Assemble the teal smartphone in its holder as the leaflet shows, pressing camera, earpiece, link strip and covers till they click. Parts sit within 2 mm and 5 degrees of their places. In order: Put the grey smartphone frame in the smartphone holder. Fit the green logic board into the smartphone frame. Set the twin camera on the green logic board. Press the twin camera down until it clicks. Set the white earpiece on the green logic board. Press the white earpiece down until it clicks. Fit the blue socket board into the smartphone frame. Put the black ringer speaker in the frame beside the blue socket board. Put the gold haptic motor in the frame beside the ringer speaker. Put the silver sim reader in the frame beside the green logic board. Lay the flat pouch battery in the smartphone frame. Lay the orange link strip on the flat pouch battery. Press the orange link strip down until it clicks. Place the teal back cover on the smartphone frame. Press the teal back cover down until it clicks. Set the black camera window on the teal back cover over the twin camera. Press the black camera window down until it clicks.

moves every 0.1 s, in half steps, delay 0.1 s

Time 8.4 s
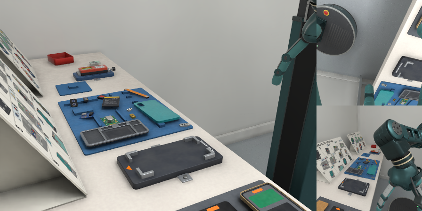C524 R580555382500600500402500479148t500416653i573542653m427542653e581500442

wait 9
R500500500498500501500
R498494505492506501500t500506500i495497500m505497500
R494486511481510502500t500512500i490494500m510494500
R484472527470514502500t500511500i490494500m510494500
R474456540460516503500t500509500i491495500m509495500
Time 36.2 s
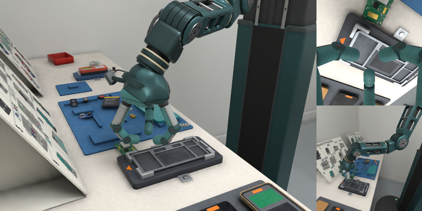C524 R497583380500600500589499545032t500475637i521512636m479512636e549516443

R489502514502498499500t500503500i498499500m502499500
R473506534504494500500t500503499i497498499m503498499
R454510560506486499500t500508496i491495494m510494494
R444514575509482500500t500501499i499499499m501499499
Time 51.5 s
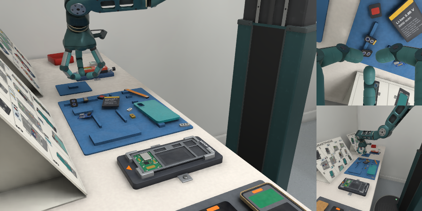C524 R445576462500600500536500407022t500481637i517510636m483510636e516506454

hold
R500504500
R500516500e500518500
R500532500e500536500
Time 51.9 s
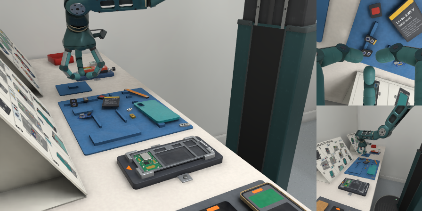C524 R445577462500600500536500407022t500481637i517510636m483510636e515506454

R500540500e502544499
R499534498e502536499
R500518500
hold
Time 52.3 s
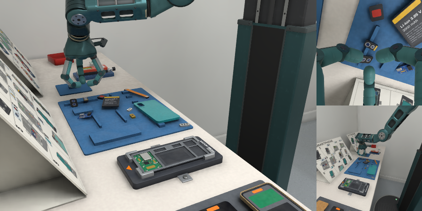C524 R445584462500600500536500407022t500481637i517510636m483510636e516514454

hold
hold
hold
R499514498
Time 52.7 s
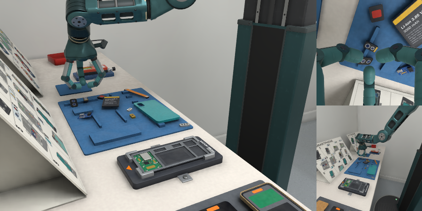C524 R445584462500600500536500407022t500481637i517510636m483510636e516513454

R500528500
R500540500
R500542500
R500536500
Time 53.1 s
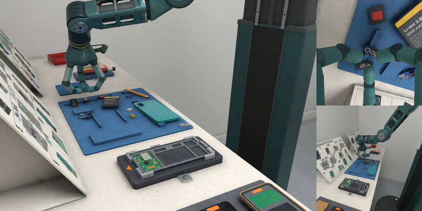C524 R445589462500600500536499407022t500481637i517510636m483510636e514512454

R500524500
hold
R502504499
hold
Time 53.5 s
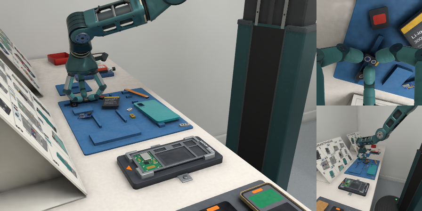C524 R445594462500600500536500407022t500481637i517510636m483510636e512511453

Rt500505500i496498500m504498500
R500500500
Ri496498500m504497500
Rt500504500m502499500
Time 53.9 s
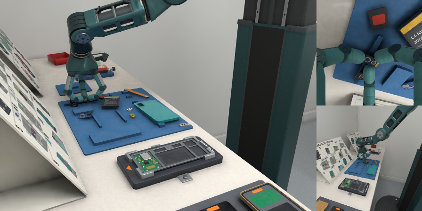C524 R445594462500600500536500407016t500485637i515508636m486508637e512511453

Rt500500499i498499498m502499498
R500500500t500502498i495497496m505497496
hold
R500502500
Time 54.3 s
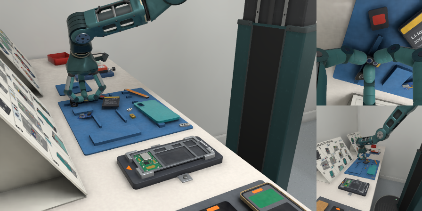C524 R445594462500600500536500407014t500487635i514508637m486508637e512511453

R500502500
hold
hold
R500486500
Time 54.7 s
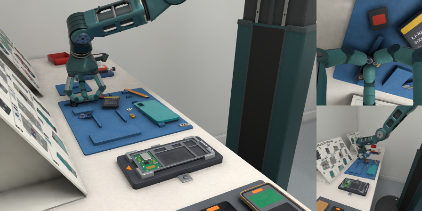C524 R445595462500600500536500407014t500487635i514508637m486508637e511511453

R505472491500496500500
R522466462500482500500
R542470427501466497500
R557482402501454497500
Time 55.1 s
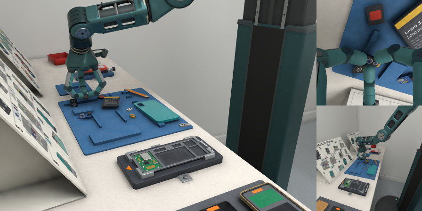C524 R448589457500600500544500410014t500487635i514508637m486508637e520516451

R561492392500448496500
R563500391500442496500
R560500390498440496500
R563502391498436495500
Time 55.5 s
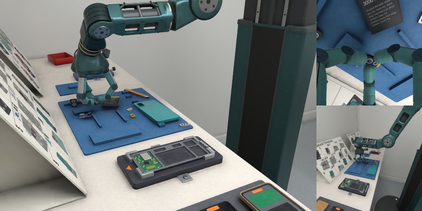C524 R460588435503600501574499433014t500487635i514508637m486508637e534521447

R561500392498436495500
R561500392498434495500
R562500389496434495500
R562502389496436495500
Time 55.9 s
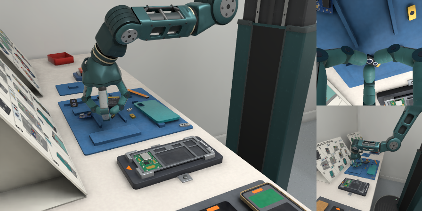C524 R473588413505600503596496473014t500487635i514508637m486508637e541523445

R562502389495438494500
R560500390495440494500
R561500392495442494500
R562502389496446495500
